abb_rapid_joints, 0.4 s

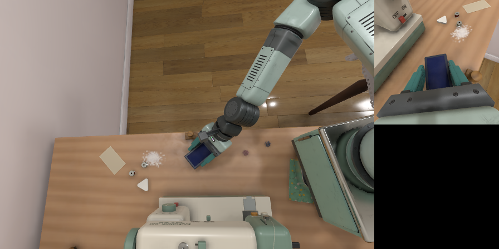R joints 89 89 54 129 25 -21 53, 407 -145 52, 66 34 -67, 45 -89 -1, 59. Camera 386 -92 710, 6 -25 -97, -97 22 -11
MoveAbsJ [88.6,88.8,54.4,128.7,25.1,-20.8,53.0], vmax, fine, tool0;
g_MoveTo 58.6;

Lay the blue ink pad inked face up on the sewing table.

MoveAbsJ [90.1,100.2,57.4,129.8,19.2,-36.9,57.7], vmax, fine, tool0;
g_MoveTo 48.8;
